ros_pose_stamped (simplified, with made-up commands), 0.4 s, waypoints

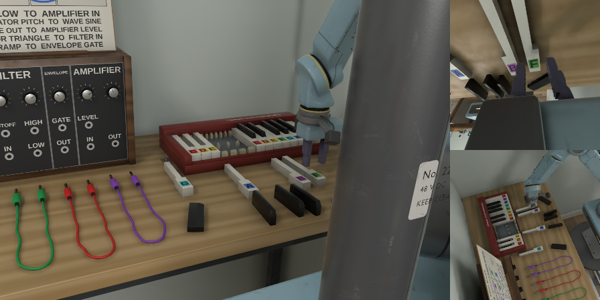R 487 -184 49, 0 0 -100, 2 -100 0, 31. Camera -219 361 415, 84 -41 -37, -42 -91 4
pose: {position: {x: 0.4869, y: -0.1840, z: 0.0492}, orientation: {x: -1.000, y: -0.010, z: -0.001, w: 0.001}}
gripper: {position: 0.0314}

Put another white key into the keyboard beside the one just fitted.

pose: {position: {x: 0.4871, y: -0.1851, z: 0.0266}, orientation: {x: -1.000, y: -0.014, z: 0.000, w: 0.001}}
